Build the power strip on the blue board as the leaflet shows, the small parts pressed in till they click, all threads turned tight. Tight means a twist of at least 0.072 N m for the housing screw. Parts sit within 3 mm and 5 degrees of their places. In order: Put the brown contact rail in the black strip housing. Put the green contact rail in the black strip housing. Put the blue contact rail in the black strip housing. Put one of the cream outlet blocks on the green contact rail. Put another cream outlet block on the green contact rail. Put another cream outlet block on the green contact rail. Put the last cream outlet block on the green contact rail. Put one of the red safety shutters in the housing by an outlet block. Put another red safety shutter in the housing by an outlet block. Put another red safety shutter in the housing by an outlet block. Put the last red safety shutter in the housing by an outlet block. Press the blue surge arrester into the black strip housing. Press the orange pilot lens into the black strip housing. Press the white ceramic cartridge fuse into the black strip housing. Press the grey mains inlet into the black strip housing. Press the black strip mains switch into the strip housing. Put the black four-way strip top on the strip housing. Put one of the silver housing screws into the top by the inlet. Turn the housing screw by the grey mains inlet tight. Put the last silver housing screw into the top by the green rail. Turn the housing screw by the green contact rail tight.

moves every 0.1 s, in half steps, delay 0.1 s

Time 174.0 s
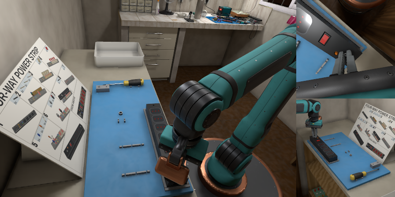C537 R529615320500600500584499446008

R501498501501640501500
R502498501502640501500
R502498501500640500500
R502498500500640500500
R502498502500640500500
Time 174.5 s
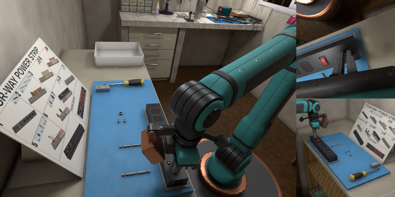C537 R529615320500600500496500400008

R502498501500640500500
R503498501500640500500
R503498500502640499500
R502498501501640498500
R502498501500640500500
